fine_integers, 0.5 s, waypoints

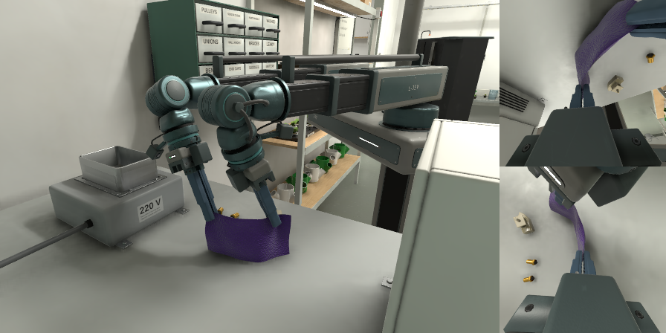R 608 346 86, -27 31 -91, 67 74 6, 3. L 492 386 83, -37 -8 -92, 25 -97 -2, 2. Camera 637 864 378, -19 -92 -35, -98 21 0
60831,34646,8649,-9709,-25756,-2875,291,49219,38574,8306,30293,3983,-6044,227

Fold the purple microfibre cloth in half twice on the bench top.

61187,35016,8794,-9669,-25922,-3612,562,50187,36993,8124,28465,9245,-5376,0
